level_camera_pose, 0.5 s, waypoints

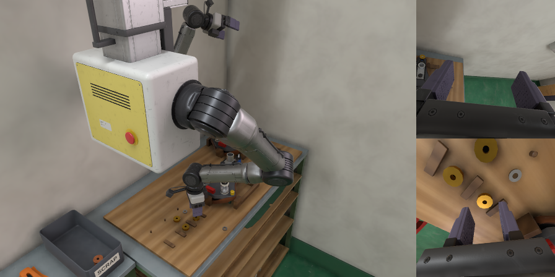R -62 899 959, 0 100 0, -29 0 96, 42. L 85 281 1381, 84 39 39, 54 -49 -68, 94. Base. Camera 972, -1 51 86, 100 1 0
R485725490500600500471500596042 L521570595584539539554451432094 B500500500

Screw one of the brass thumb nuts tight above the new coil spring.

R485726489500600500461500592042
